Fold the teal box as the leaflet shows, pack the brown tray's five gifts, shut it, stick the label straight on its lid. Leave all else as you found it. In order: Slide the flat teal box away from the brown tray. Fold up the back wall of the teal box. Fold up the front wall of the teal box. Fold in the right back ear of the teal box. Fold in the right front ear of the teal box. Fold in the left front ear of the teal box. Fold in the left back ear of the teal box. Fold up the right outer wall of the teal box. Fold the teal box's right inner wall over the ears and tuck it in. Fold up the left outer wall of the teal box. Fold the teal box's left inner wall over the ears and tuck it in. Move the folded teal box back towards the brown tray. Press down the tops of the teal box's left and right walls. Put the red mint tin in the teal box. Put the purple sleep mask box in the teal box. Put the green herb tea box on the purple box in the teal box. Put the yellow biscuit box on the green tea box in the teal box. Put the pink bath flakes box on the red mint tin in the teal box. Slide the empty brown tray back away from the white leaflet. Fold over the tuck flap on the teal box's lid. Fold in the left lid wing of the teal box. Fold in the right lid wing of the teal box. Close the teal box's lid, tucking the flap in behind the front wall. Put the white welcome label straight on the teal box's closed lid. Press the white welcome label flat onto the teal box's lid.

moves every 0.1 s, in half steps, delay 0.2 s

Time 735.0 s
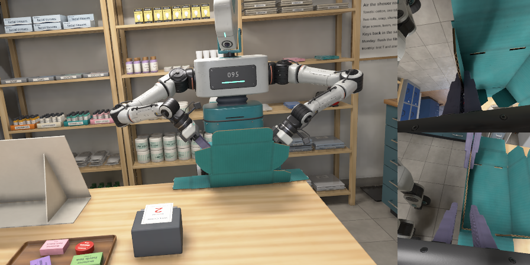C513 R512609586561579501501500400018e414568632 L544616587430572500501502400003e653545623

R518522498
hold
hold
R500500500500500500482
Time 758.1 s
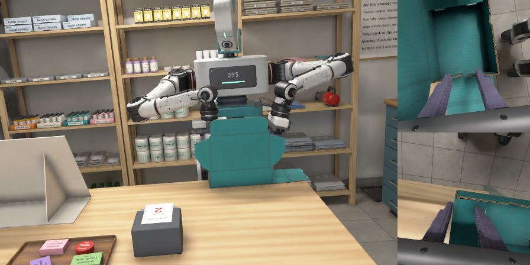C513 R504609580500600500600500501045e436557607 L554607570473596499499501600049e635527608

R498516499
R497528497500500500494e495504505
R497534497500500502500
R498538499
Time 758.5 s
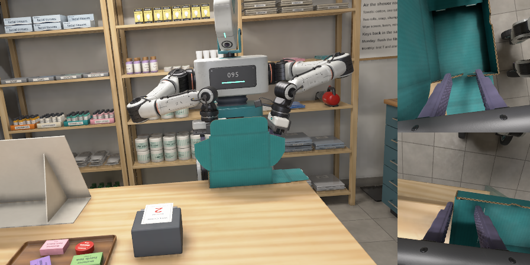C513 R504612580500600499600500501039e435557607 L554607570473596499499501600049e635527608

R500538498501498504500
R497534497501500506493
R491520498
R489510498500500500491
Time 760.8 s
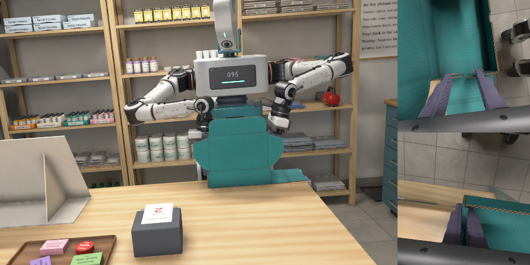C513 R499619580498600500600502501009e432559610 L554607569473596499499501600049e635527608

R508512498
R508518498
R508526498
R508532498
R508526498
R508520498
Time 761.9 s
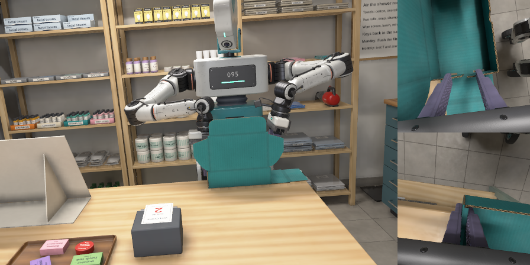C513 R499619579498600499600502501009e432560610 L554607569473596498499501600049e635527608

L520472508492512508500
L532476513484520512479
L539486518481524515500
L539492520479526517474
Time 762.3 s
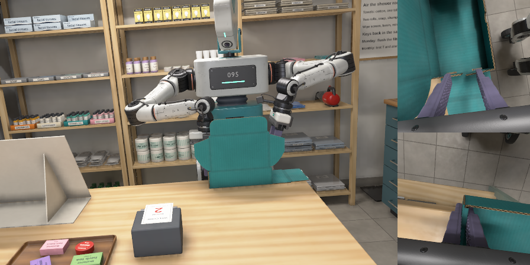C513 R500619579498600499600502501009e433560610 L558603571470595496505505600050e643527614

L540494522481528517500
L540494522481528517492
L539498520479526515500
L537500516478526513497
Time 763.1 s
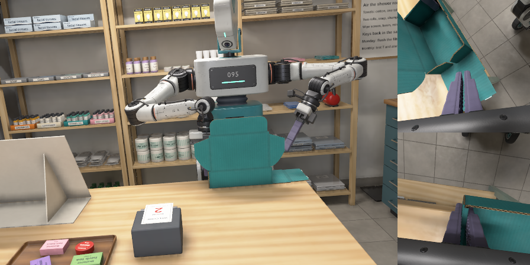C513 R500619579498600499600502501009e433560610 L575600580446582483539542582000e666535644

L527516502475526500500
L525518500473526500500
L523518501473526498500
L524520498472526496500
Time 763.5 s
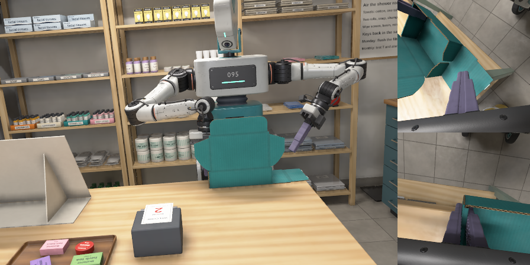C513 R500619579498600499600502501009e433560610 L581603582441578479553557563000e669537653

L524520497472526496500
L522520499474524496500
L522520499472524496500
L522520499473526498500
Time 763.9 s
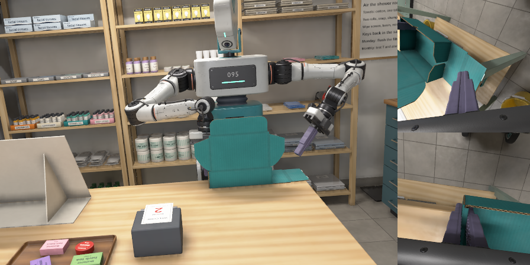C513 R500619579498600499600502501009e433560610 L586607582438574475565567537000e670538659

L522520499473526498500
L522520497472524496500
L522520499472524496500
L522520499472526496500
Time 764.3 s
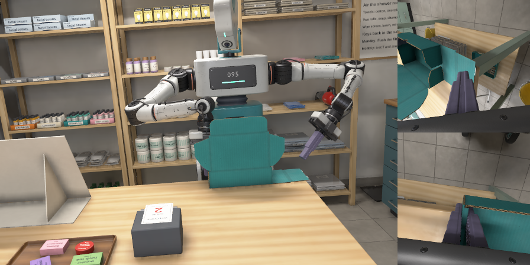C513 R500619579498600499600502501009e433560610 L591611582434570472570570509000e671539663

L520524499472526496500
L516532498474524496500
L500558498483516496500
L479578497491510498500
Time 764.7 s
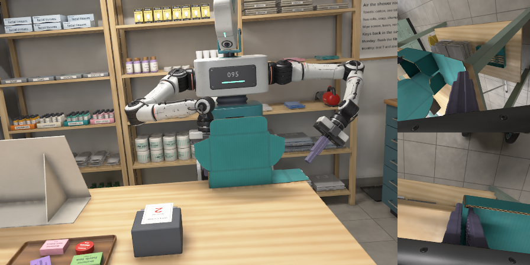C513 R500619579498600499600502501009e433560610 L596616582430565470571568481000e671540663

L460562495496504499500e490522455
L451532493e491510463
L468510495
L491504498
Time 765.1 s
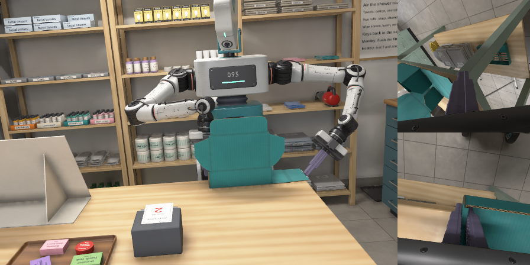C513 R500619579498600499600502501009e433560610 L590629581429564471570565472000e669544655

hold
hold
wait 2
L501502496
hold
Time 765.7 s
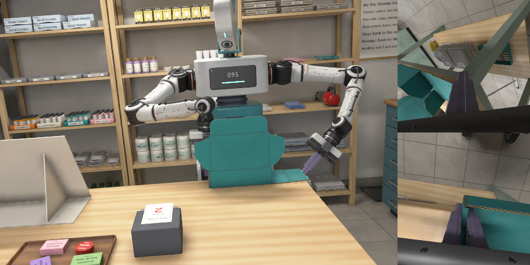C513 R500619579498600499600502501009e433560610 L587629581429564470571565472000e669545654

hold
hold
L493470497504500501514
L486438493509500502528
L478428493516500500500
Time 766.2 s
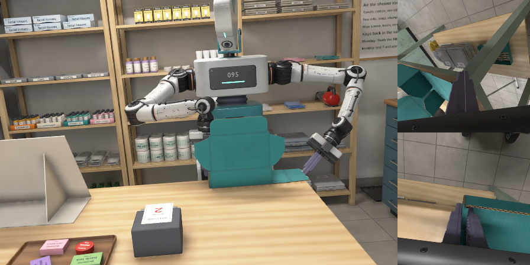C513 R500619579498600499600502501009e433560610 L587629581429564470571565472000e669545654

L470432493524500498540
L462438494529500500523
L454444496529500500506
L448452498525500500500
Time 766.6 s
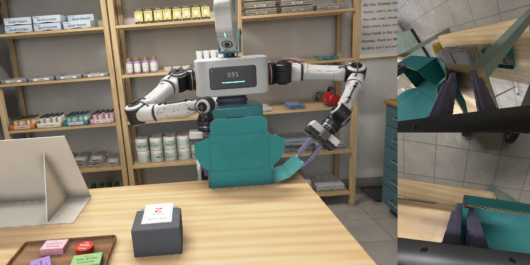C513 R500619579498600499600502501009e433560610 L582613580429568480571568482041e668540651

L444460499521500501500e482480449
L444472499516500500500
L446482498513500501500
L449492500511500502500
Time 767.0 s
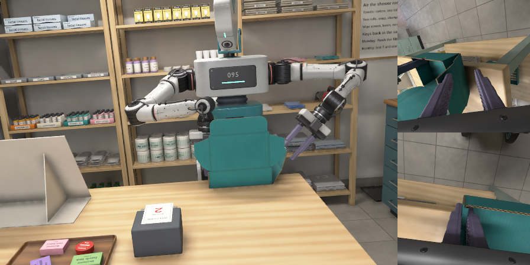C513 R500619579498600499600502500009e433560610 L571603580430571492571570494045e664536640

L451498499511500502500
L452508497
L456516498504500499500
L467522497502500491500
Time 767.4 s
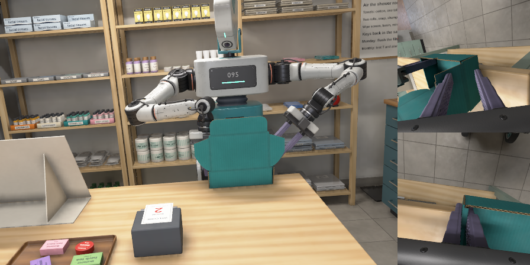C513 R500619579498600499600502501009e433560610 L559601580430571498571570500045e659535631

L473522498502500483500
L481518498502500473500e458460452
L489514498501502467500e452448452
L496512499500500465500
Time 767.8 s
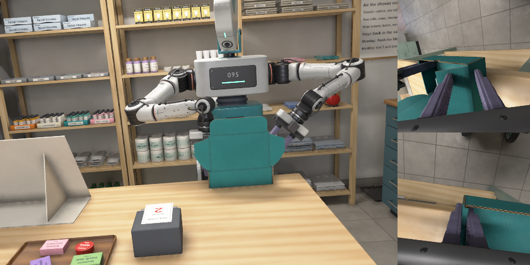C513 R500619579498600499600502501009e433560610 L552605580437577499577563501045e652531622

L500514498502500463500
L500512498501500461500
L500510498502500463503
L500510498502500463500
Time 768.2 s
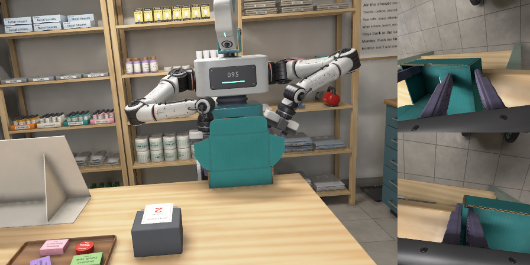C513 R500619579498600499600502501009e433560610 L551608580460592499592540501046e639520612

L500510498502500463500e418462466
L498508499500500465500e413464471
L498506499501500467496
L500504498501500479500
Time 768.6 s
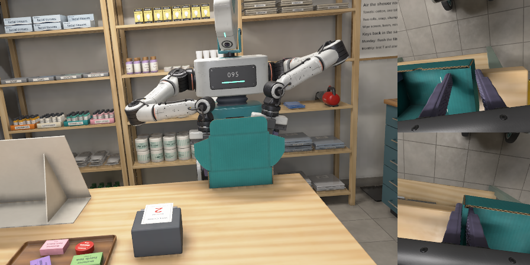C513 R500619579498600499600502501009e433560610 L551609580484599500599516502048e627514606

hold
L501502498500500500506
L501502498500500500515
hold
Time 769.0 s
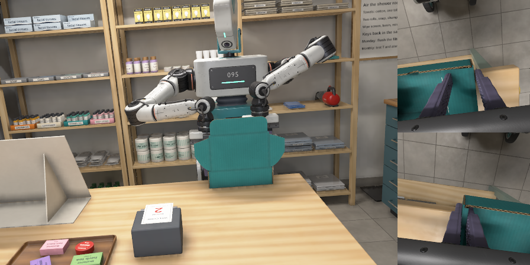C513 R500619579498600499600502501009e433560610 L551609580500600500600500502045e615510603

L500502498500500500496
hold
hold
hold
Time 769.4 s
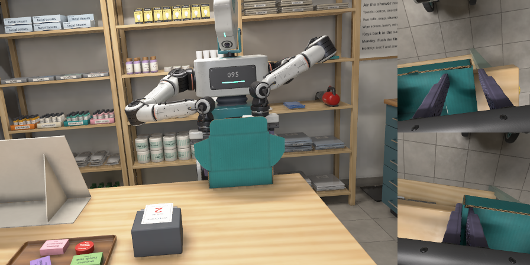C513 R500619579498600499600502501009e433560610 L551609580500600500600500502060e616510603

L501504498
L501510498502500500496
L503522497
L503532497500500498500
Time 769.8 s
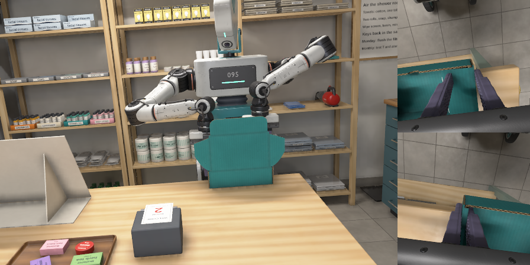C513 R500619579498600499600502501009e433560610 L551609580500600500600500501042e616511603

L503538497
L502538500501500496500
L502538500501500496500
L505528497501500496491
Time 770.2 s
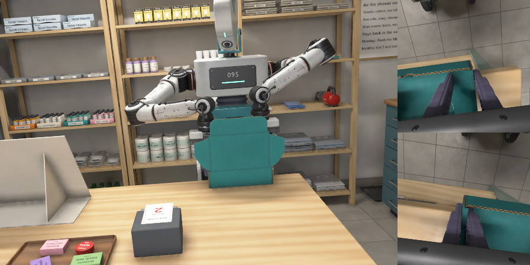C513 R500619579498600499600502501009e433560610 L552615580501600500600499502041e614514601

L514512499
L518502498500500500484
L522498497
L522498497
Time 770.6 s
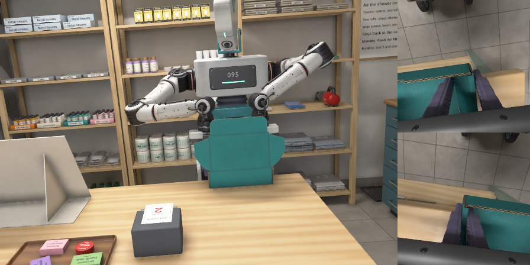C513 R500619579498600499600502501009e433560610 L553620580503600500600497501029e614516601

hold
L508500498499500496474
hold
hold
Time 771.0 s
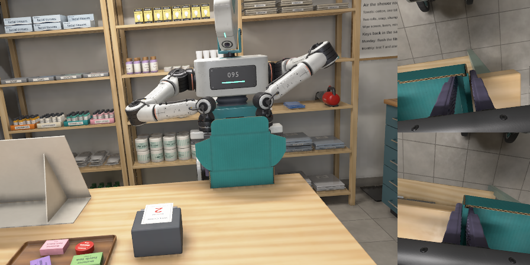C513 R501619579499600498600501501009e433560609 L555619580501600500600499501020e616516602

L501502498
hold
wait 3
L497502497501500496508
L495502497
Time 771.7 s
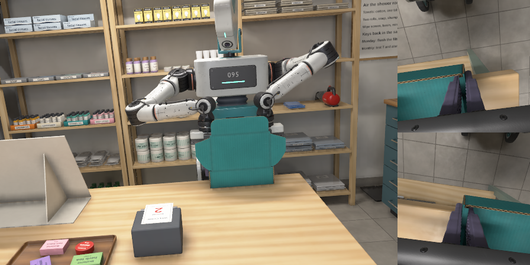C513 R501619579498600498600502501009e433560610 L556619580501600500600499501009e617516602

hold
hold
L496510499
L496516499e485502495
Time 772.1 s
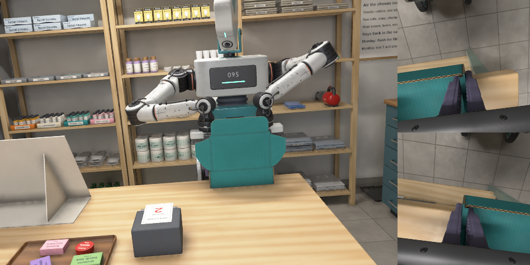C513 R501619579498600499600502501009e433560610 L556619580503600500600497501010e616516602

L494524499
L496526499501500498490
L496516499
L496506499
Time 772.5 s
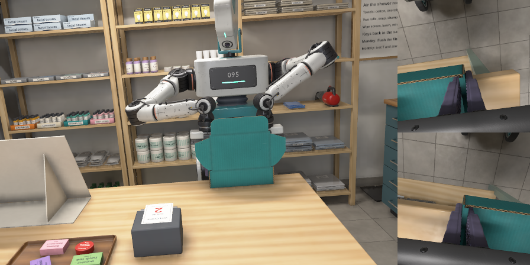C513 R501620579498600498600502501009e433560610 L556621580502600500600498501010e616516601

hold
hold
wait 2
R497500503 L498494499
R498480500 L501478498
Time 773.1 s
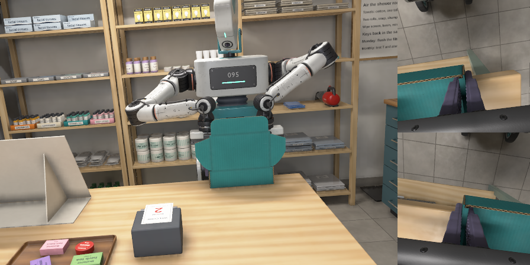C513 R501620579498600498600502501009e433560610 L556621580502600500600498501009e616516601

R500442498e510462481 L503442495
R500412500e507432476 L504414499
R499404502e503420479 L502404501497498497500
R499412502e506416482 L500412500
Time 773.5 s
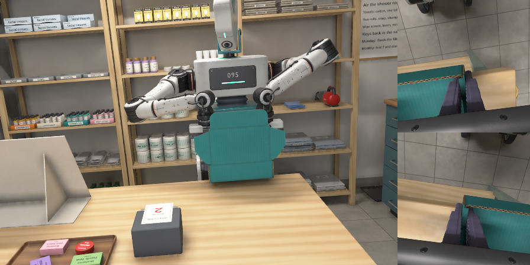C513 R501608579498600499600502501009e433552607 L556609580502600501600498501009e618510604

R498446500e507442488 L501446498
hold
R498500500 L501500498
hold
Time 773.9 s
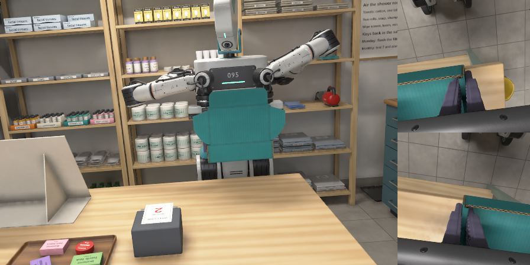C513 R501595579498600499600502501009e433541605 L556597580502600501600498501009e620505607

hold
hold
R499502502 L502502500
hold
R499500502
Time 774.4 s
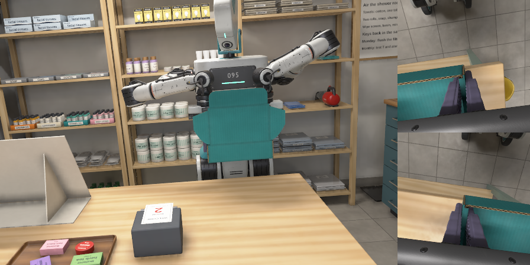C513 R501596579498600499600502501009e433541605 L556597580502600501600498501009e620505607

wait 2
B500500498
B500500494
B500500487
B500500479
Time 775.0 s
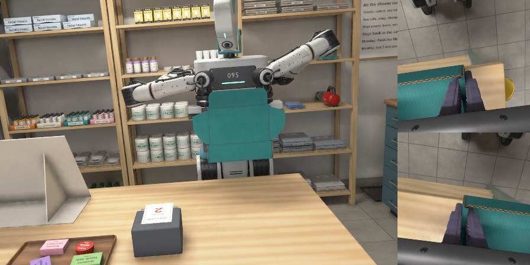C513 R500596579498600499600502500009e432541606 L555597580502600501600498500009e620505606

B500500472
R497500503 B500500466
B500500460
L499500498 B500500454
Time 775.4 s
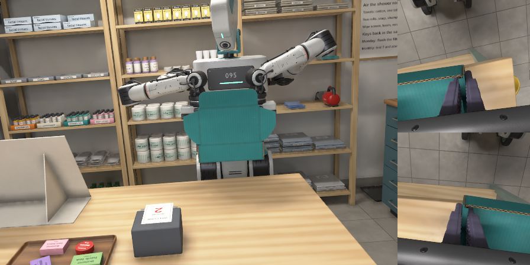C513 R491596582498600499600502492009e426541615 L546597578502600501600498492009e613505599

B500500448
B500500443
B500500438
B500500434
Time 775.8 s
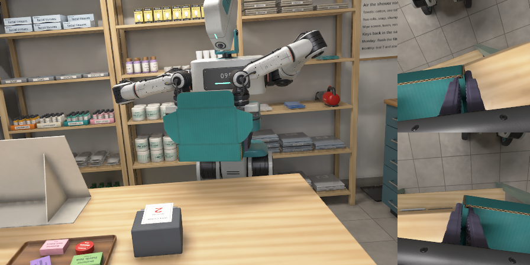C513 R475596590498600500597502476009e416541633 L529597578502600500597498476009e598505588

B500500430
B500500426
R498500504 B500500424
L500500500 B500500422
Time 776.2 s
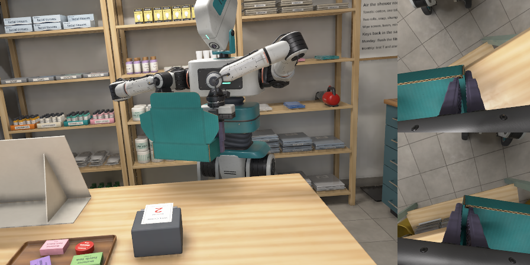C513 R459596603498600500591502458009e409541653 L509597580502600500591498458009e582505579

B500500420
L501500499496500499500 B500500418
B500500418
B500500419
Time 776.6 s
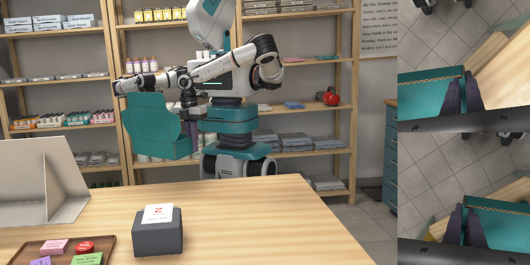C513 R439596627498600500576502434009e405541692 L481597592502600500575498434009e547505569

B500500420
B500500421
B500500422
B500500425
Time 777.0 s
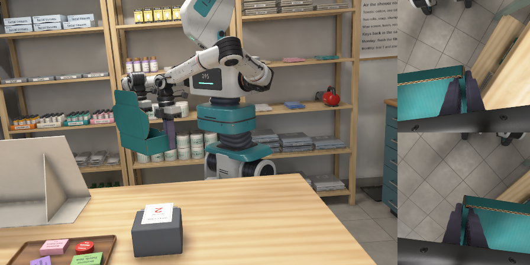C513 R428596653498600501557502418009e411541724 L459597608502600499557498418009e518505570

B500500428
B500500432
B500500436
R500500500 B500500441
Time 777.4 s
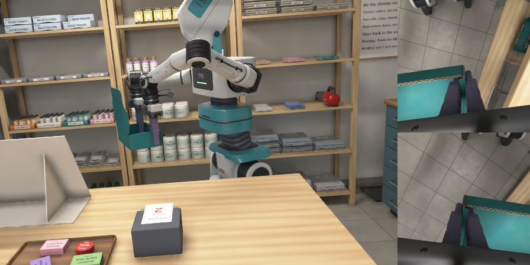C513 R423596675498600501539502408009e420541745 L445597624501600499539498408009e498505574

B500500446
R500500500506500498500 B500500452
B500500457
R502500502508500498500 L500500498494500502500 B500500463
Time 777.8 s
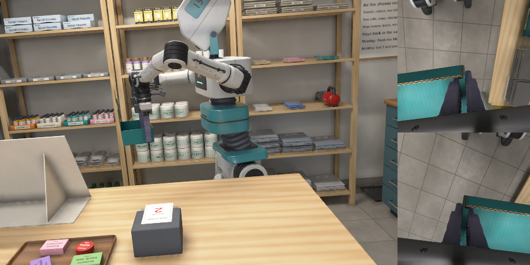C513 R423596696499600502521502402009e436541768 L435597642501600498520498402009e474505585

R502500502 B500500470
R502500500 L500500496492498503500 B500500477
B500500483
B500500490
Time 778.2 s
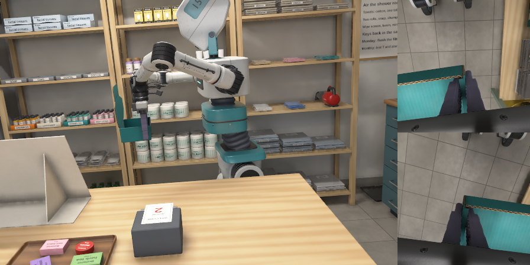C513 R425596707499600502511502401009e444541777 L432597652501600498511498401009e465505591

R500500500
hold
hold
hold
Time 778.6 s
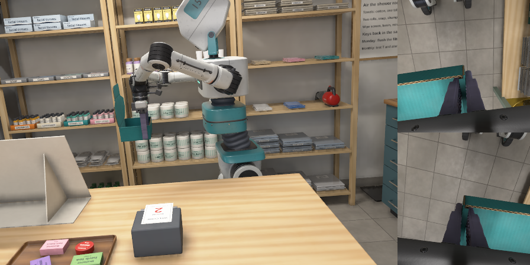C513 R425596709499600502509502400009e446541778 L431597654501600498510498400009e463505592

R500500500504500499500 L500500500496500503500
B505500500
B517500500
B532500501
B544500501
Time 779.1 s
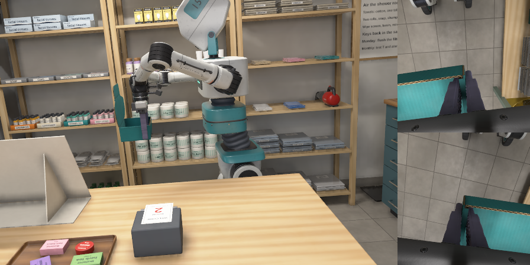C513 R424595708498600502509502400009e443541778 L430597653500600498510498400009e460505591

B553500501
B557500502
B556500502
B551500501
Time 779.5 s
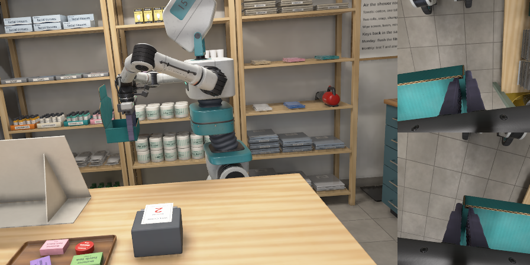C513 R406596706499600502510502400009e427541776 L413597651501600498510498401009e445505590

B542500501
B530500501
B516500501
hold
